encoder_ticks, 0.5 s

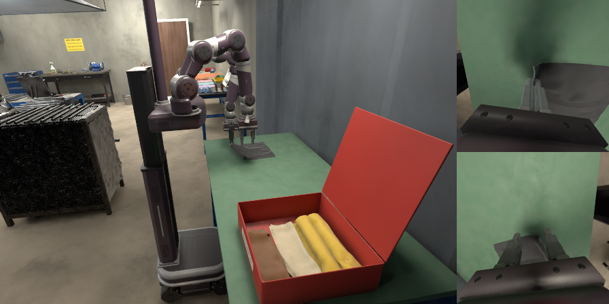R joints -19 32 32 109 2 8 -72, 353 -88 140, -1 0 -100, -100 2 1, 46. L joints -3 45 40 109 -1 -13 -87, 303 175 51, -1 0 -100, 100 -1 -1, 3. Torso joints 882. Base. Camera 107 -1323 631, 11 91 -40, 99 -13 -4
1834,2413,2410,3287,2066,2134,1233,46,2013,2564,2498,3284,2038,1900,1059,3,882,0,0,2048

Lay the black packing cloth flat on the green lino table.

1835,2414,2409,3286,2065,2135,1233,46,2011,2579,2506,3275,2038,1887,1062,0,882,0,0,2048
